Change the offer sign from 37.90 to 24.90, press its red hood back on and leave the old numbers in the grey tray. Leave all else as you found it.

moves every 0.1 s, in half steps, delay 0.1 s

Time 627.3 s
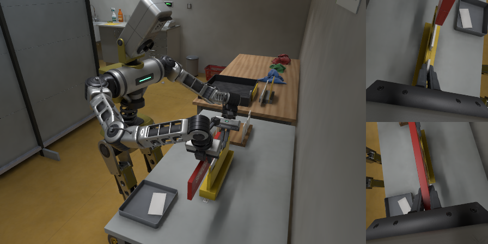C528 R523642435519587545592500461014e448616433 L546664489480586454408500539004e540638581

L500446500
L500428500
L500420500
L498416501
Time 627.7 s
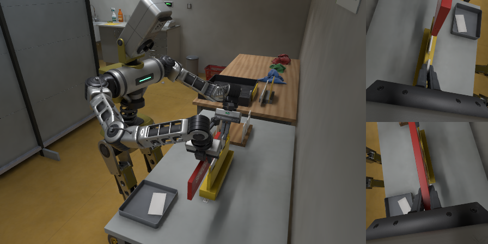C528 R523642435519587545592500461014e448616433 L546649489480586454408500539004e543632578

L489422501500502500500
L456448501494510496500
L421478503488518493500
L404498505485522492500e487532511
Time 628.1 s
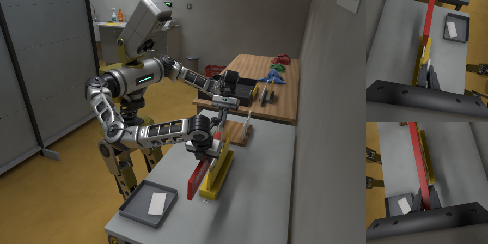C528 R523642435519587545592500461014e448616433 L536637489480585451411505546004e544629577

L399504503485524492500e484536503
L397510495482526491500
L400516487482526491500
L413520476482526491500
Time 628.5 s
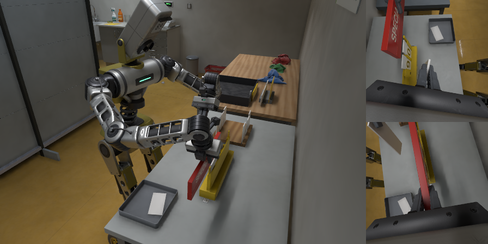C528 R523642435519587545592500461014e448616433 L514640488476580445422518560004e540636577

L424522468481526489500
L434526461481528489500
L440528456481528489500
L444530450481528489500
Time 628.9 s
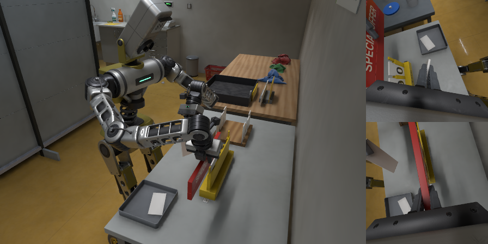C528 R523642435519587545592500461014e448616433 L498645480470574440439533571004e536642571

L444532445481526489500
L445534442481526489500
L445534442480528487500
L446534444480528487500
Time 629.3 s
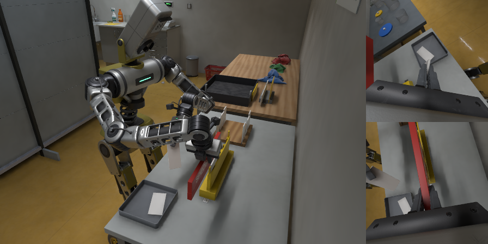C528 R523642435519587545592500461014e448616433 L486653467463568437458549577004e530646563

L446534444479528490500
L446534444479528490500e465514461
L446534444481526489500e465510459
L446534444481526489500e465504457
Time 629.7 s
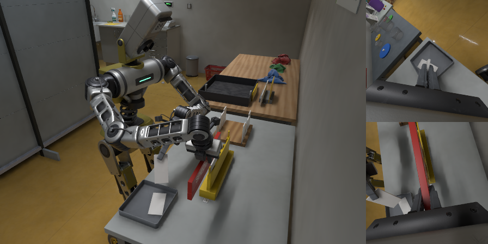C528 R523642435519587545592500461014e448616433 L475659456456562436477562575004e525648557

L446534444481528489500e465500455
L449534447481526489500
L453530450484524490500
L464524462488518493500
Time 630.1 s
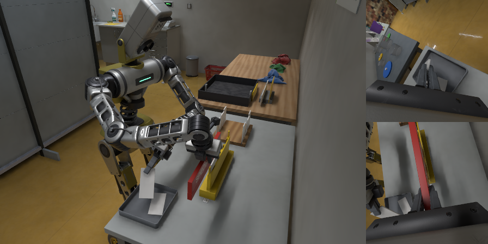C528 R523642435519587545592500461014e448616433 L462668442446557438500574568004e515647544

L477514476491512495500
L490508489
hold
L500500500499500498500
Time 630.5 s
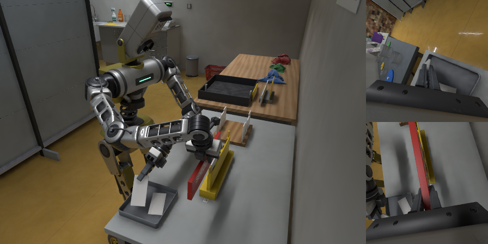C528 R523642435519587545592500461014e448616433 L459670439444556438505576564004e512647541

hold
hold
L501512497
L502526495
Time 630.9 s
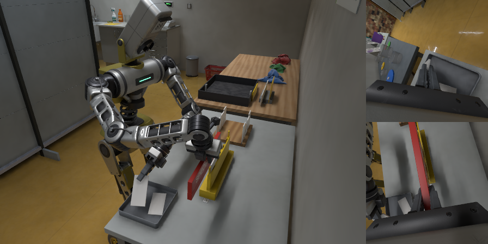C528 R523642435519587545592500461014e448616433 L459670439445556438506577564004e512647541

L499534494
L498534492
L500532491
L501526493501500502540
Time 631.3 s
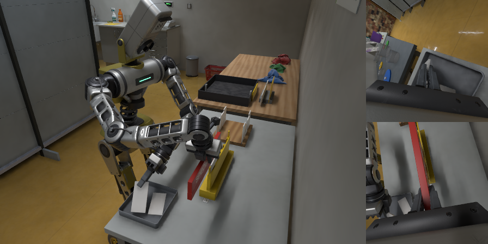C528 R523642435519587545592500461014e448616433 L459678437445556438506577564004e509648540

L501516497501500502540
L500504500500500500540
L500500500499500498540
L500500500500500500540
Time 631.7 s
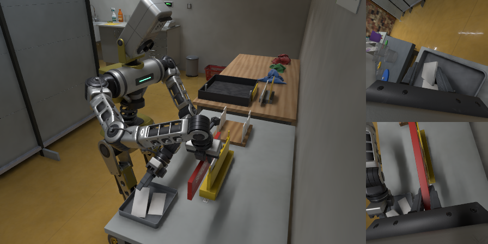C528 R523642435519587545592500461014e448616433 L459680437444556438506577564044e508649540

L500500500500500500540
L500500500500500500540
L500500500500500500540
L500500500500498500524
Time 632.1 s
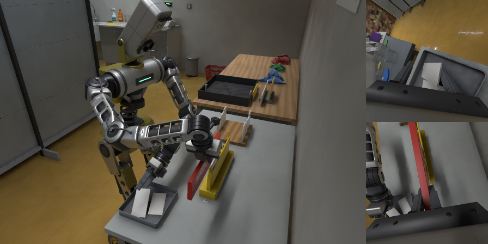C528 R523642435519587545592500461014e448616433 L459680437444556438506576564084e508649540

hold
hold
hold
L502492517
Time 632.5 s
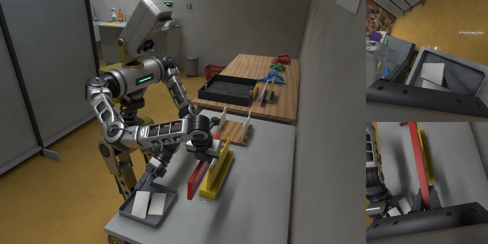C528 R523642435519587545592500461014e448616433 L459680437445556438505576564092e508649540

L503482534
L503470538
L504456536
L513444540503498501500e531498527
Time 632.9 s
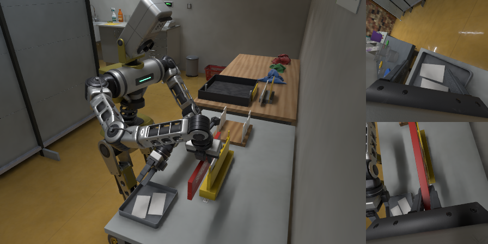C528 R523642435519587545592500461014e448616433 L459674444445556438505577564092e514650546

L526440549506492504460
L543454559512482507460
L556474564518476509460
L564486567521472510465
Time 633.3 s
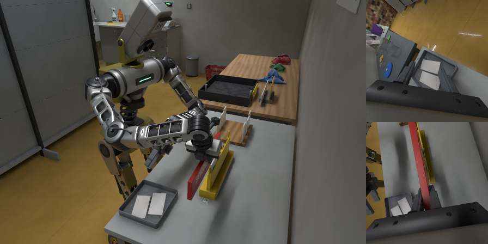C528 R523642435519587545592500461014e448616433 L468664457450559436493571570050e523650556

L565488568522470509500
L567488569522470509500
L568490571521472510500
L568490571521472510500e522496567
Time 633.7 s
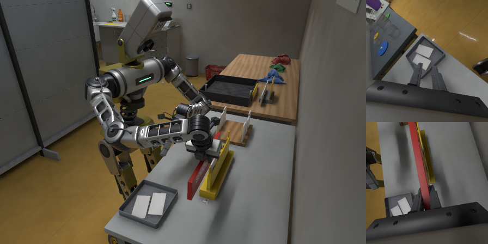C528 R523642435519587545592500461014e448616433 L481661471459565436475559576024e528649567

L567490572521470510500
L567490572523470511500
L568490571523472511500
L568490571521472510500
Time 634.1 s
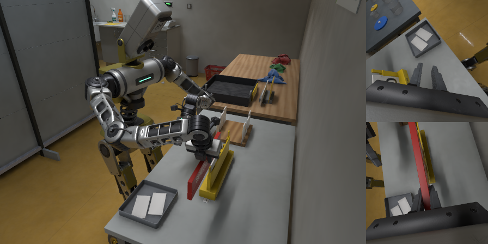C528 R523642435519587545592500461014e448616433 L498658489469573439451542576024e535645586

L567490574521470510500
L567488574522470509500
L567488572522472509500
L567490572521472510500
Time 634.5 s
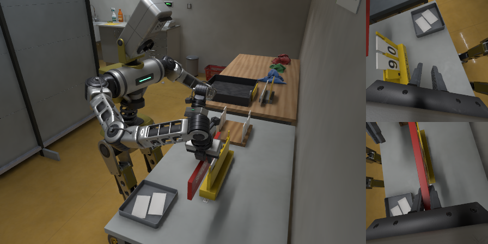C528 R523642435519587545592500461014e448616433 L513655505477581446432526568024e538638601

L567490572521472510500
L567492572522472509500
L568494571522470509500
L568494571520470508500
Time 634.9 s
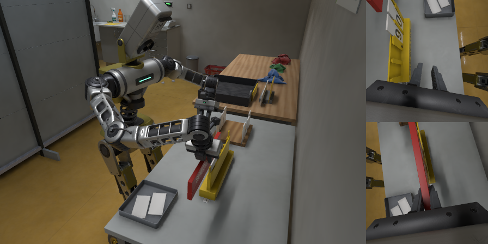C528 R523642435519587545592500461014e448616433 L528654521482587455416510554024e538629615

L568496571520472508500
L569498573517480507500
L574500573511488504500
L576500572505494502500
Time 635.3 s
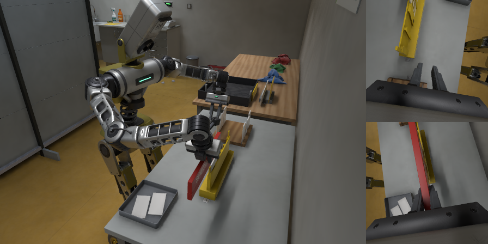C528 R523642435519587545592500461014e448616433 L544653538484591462408500540024e535620626

L578500573
L578504573
L579506570
L579508570
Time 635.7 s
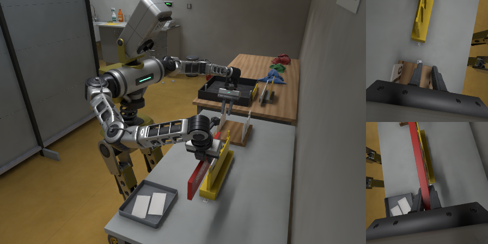C528 R523642435519587545592500461014e448616433 L562653554484591463408500539024e531613634

L579508570
L581510569
L583510569
L581510569
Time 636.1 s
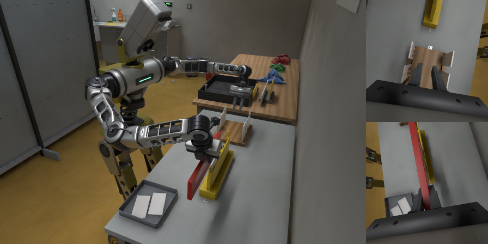C528 R523642435519587545592500461014e448616433 L577655568483591462408500539024e531612635

L581510569
L581514569
L575516566
L552524552
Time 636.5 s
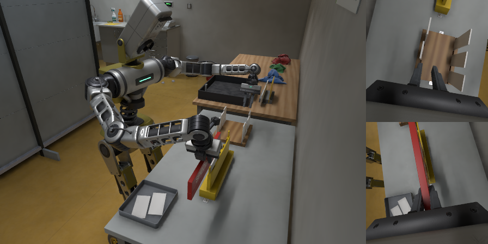C528 R523642435519587545592500461014e448616433 L597658585483591462408500539024e537616626

L532528538
L516518519
L505506506
hold
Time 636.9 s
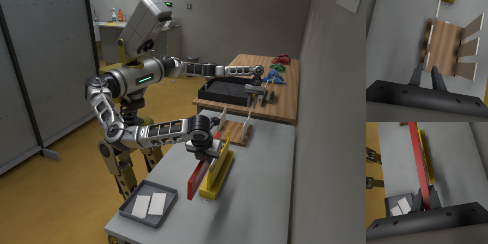C528 R523642435519587545592500461014e448616433 L601662590483591462408500540024e539616622

hold
L496514493
L494526487500498500500
L494532483
L494534483
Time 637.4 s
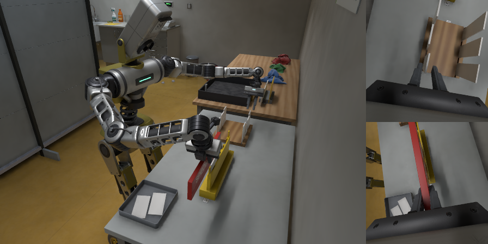C528 R523642435519587545592500461014e448616433 L601666589484591463408500539024e538618623

L492532484
L494526487
L497514495
hold
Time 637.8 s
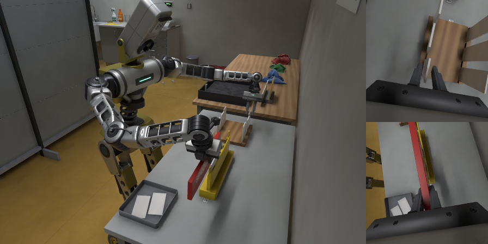C528 R523642435519587545592500461014e448616433 L599672586484591463408500539024e538620622

L500500500
L500500500500500500476
hold
hold
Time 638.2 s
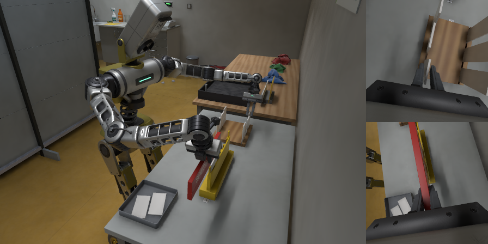C528 R523642435519587545592500461014e448616433 L599672585484591463408500539004e538620622

hold
hold
hold
L498474501
L498446501500500500500
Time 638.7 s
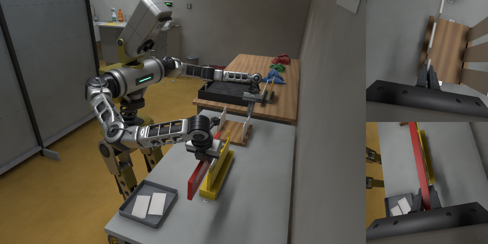C528 R523642435519587545592500461014e448616433 L599670585485591462408500539004e538620623

L489428501
L479420497
L461416493
L446418482
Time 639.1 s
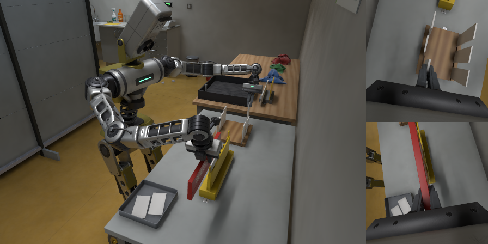C528 R523642435519587545592500461014e448616433 L594653585485592463408501538004e535614629

L439436457496500502500
L435458432495500503500
L436474415493500504500
L438482410494500505500
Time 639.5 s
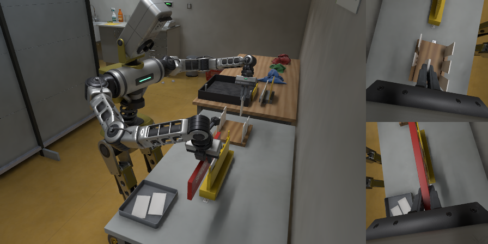C528 R523642435519587545592500461014e448616433 L580642571484590460408501538004e532610634

L438484410493500504500
L438484410495500503500
L438484410495502503500
L440484409493502504500
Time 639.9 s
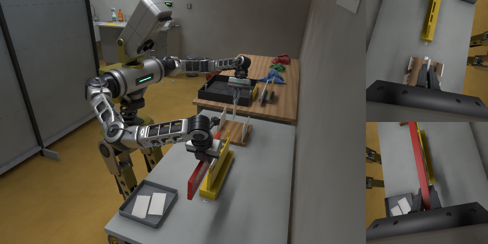C528 R523642435519587545592500461014e448616433 L566639551482588457408500539004e535614629

L441484411493500504500
L441484411495500503500
L443488407495500503500
L452492403494500501500
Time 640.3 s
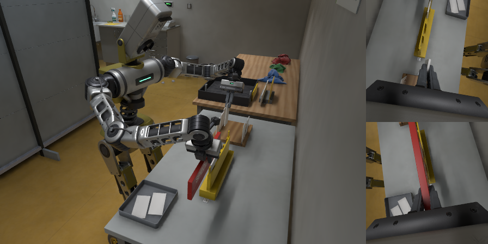C528 R523642435519587545592500461014e448616433 L553636531480586453408500539004e541620618

L471504401
L490514402496500502500
L501516421
L508514445
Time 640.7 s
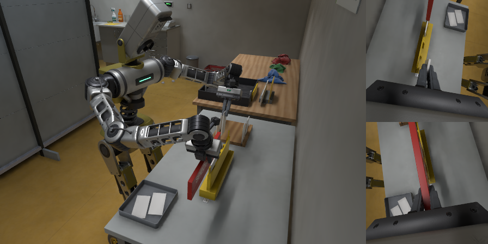C528 R523642435519587545592500461014e448616433 L550638511479585451408499539004e545624600

L506508472
L503504492
hold
hold
L506508499
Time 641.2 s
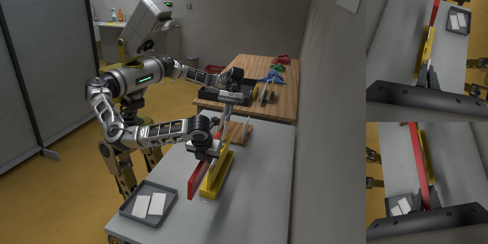C528 R523642435519587545592500461014e448616433 L551639507479585451408500539004e546625596

L510518497
L512520497
L513516498
L510508502
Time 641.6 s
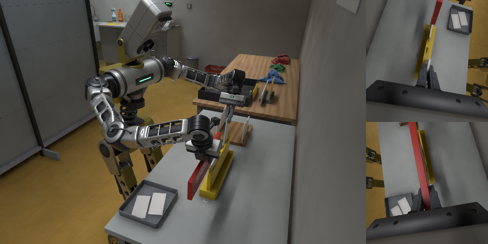C528 R523642435519587545592500461014e448616433 L553643506479585451408500539004e545626596

L505504506
L506502508501500497500
L505502506
L502506499505500496500
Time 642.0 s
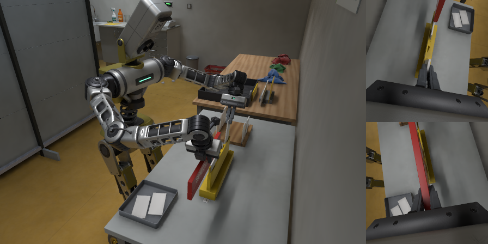C528 R523642435519587545592500461014e448616433 L554644507479585451408500539004e545626597

L499514494511500495500
L495524489516500492500
L494528487518500491500
L496518493513500494500
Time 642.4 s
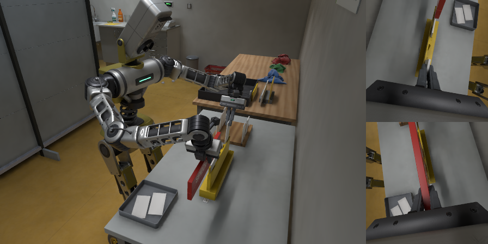C528 R523642435519587545592500461014e448616433 L553647505482589459408500539004e546626592

hold
hold
hold
L500520500
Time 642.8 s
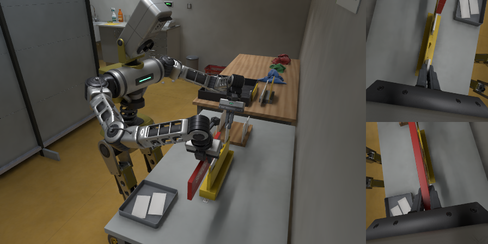C528 R523642435519587545592500461014e448616433 L553649505484591462408500539004e546625591

L500540500
L500548500
L499548498
L499544498
